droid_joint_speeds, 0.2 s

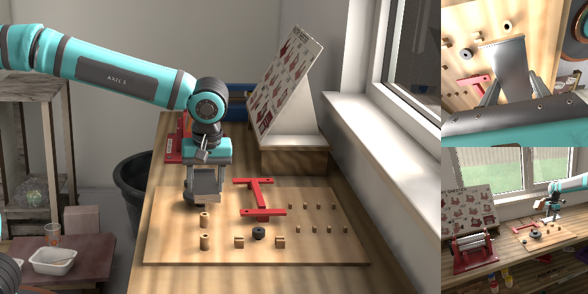R joints -20 -5 111 10 75 -99, 550 218 907, -8 15 -99, -90 -44 0, 58. Base. Camera 994 -902 1459, -32 88 -35, 94 35 2

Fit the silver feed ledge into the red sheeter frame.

[-0.42, -0.07, -0.04, 0.02, 0.01, 0.44, 0.56, 0.000, 0.000, 0.00]
